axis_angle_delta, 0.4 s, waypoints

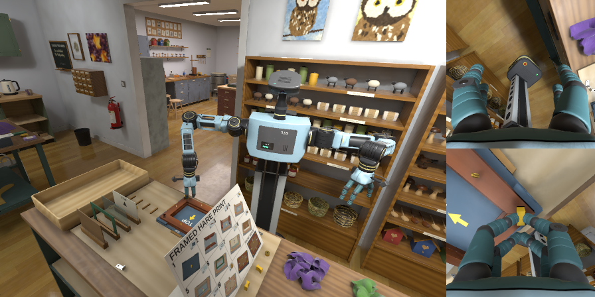R 337 -408 61, -2 -1 -100, -87 -48 2, 0, tips 19 -8 130, 19 9 130, -19 5 130, -19 -5 130. L 318 369 239, 0 0 -100, 67 -74 0, 112, tips 19 66 131, 19 -66 131, -19 -66 131, -19 66 131. Base. Camera 1188 1 787, -87 -24 -42, -28 96 4

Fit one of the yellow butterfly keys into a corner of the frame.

right position: -0.1 0.1 -1.5; rotation: 0.76 0.65 0.02 0.2; gripper: 0.0; thumb: 0.0 2.3 -1.4; index: 0.0 -3.4 -2.4; middle: 0.0 -3.2 -2.4; ring: 0.0 3.2 -2.4
left position: 0.0 0.1 0.0
base: 0.0 0.0 0.0
